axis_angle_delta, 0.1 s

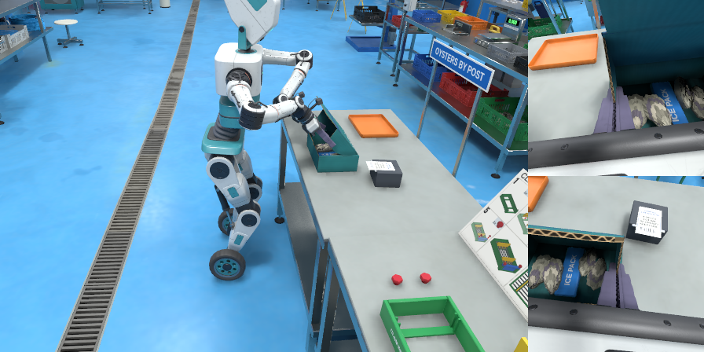R 473 -275 142, 69 8 -72, 10 -100 -2, 2. L 457 -26 112, 84 12 -53, 16 -99 3, 2. Base. Camera 206 -1927 972, -2 85 -52, 100 3 2

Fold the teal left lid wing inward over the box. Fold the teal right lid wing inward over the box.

right position: 0.0 0.0 -0.1; rotation: -0.39 0.92 0.02 0.8; gripper: 3.6
left position: 0.0 0.0 -0.1; rotation: 0.94 -0.24 0.24 0.4; gripper: 0.0
base: 0.0 0.0 0.0
